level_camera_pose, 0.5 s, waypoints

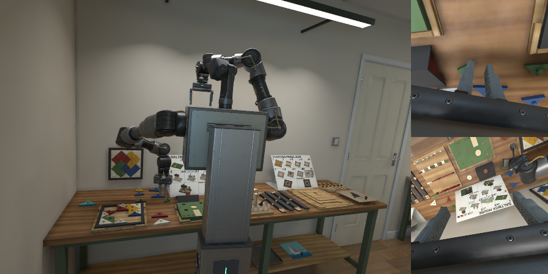R -31 -18 1299, 0 100 0, -98 0 -17, 110. L -231 566 1280, 0 100 0, -100 0 3, 19. Base. Camera 1434, 1 14 99, 100 -8 0
R492495575500600500402500483110 L442642570500600500400500503019 B500500500

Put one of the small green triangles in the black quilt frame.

L449648581500600500400500504019
